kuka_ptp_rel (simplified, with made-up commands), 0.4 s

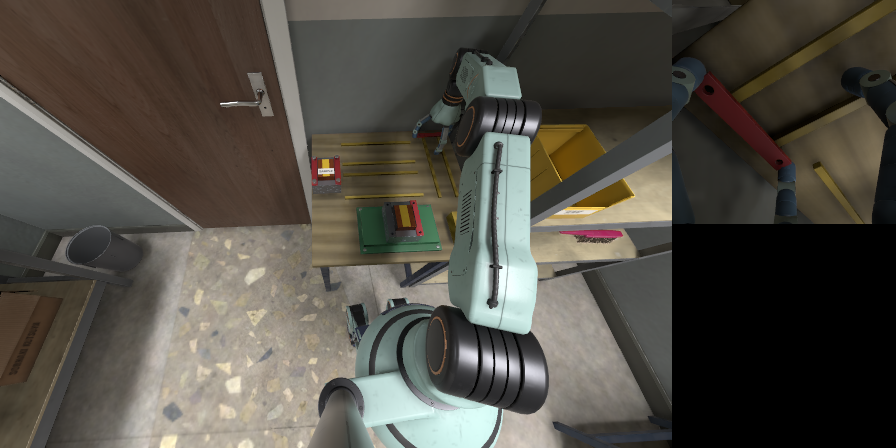R joints 20 63 39 2 75 -135, 615 -241 868, -7 0 -100, -41 91 3, 114, tips 0 -71 147, 49 28 149, -57 36 148. Torso joints 265. Base. Camera 33 202 1492, 42 -6 -91, -13 -99 0

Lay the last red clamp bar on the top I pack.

PTP_REL {A1 -0.10, A2 -4.81, A3 5.32, A4 0.12, A5 -0.54, A6 2.37}
GRIP(95.6)
SET_middle({middle_x -0.5, middle_y -4.0, middle_z -0.3})
